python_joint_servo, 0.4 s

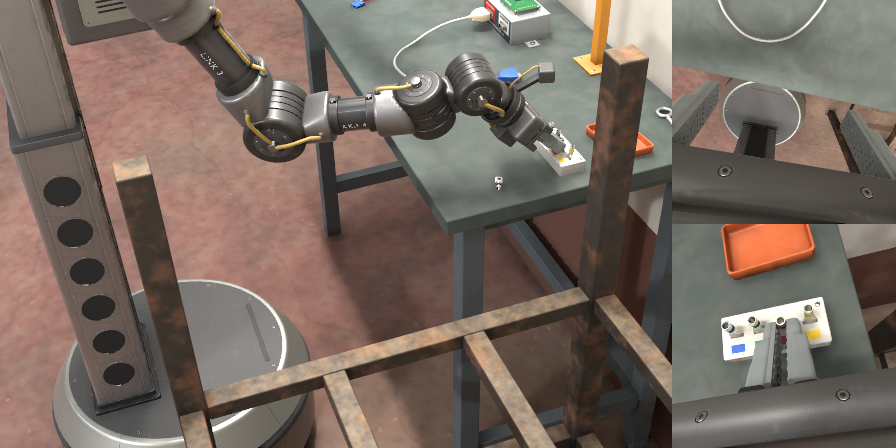R joints 22 -4 26 87 -17 -64 -9, 668 -352 40, 70 2 -71, 1 -100 -1, 7. L joints 101 -4 -98 77 -84 12 171, 527 -16 233, 0 0 -100, 0 -100 0, 110. Torso joints 786. Camera 1 -1523 953, 19 76 -63, 95 -30 -7
right.servo_j([0.385, -0.066, 0.447, 1.520, -0.303, -1.124, -0.165])
right.gripper.move(0.007)
left.servo_j([1.755, -0.067, -1.714, 1.350, -1.460, 0.213, 2.987])
left.gripper.move(0.110)
torso.move(0.786)

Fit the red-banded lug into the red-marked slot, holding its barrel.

right.servo_j([0.380, -0.066, 0.448, 1.514, -0.303, -1.110, -0.167])
right.gripper.move(0.017)
left.servo_j([1.755, -0.068, -1.714, 1.348, -1.460, 0.214, 2.986])
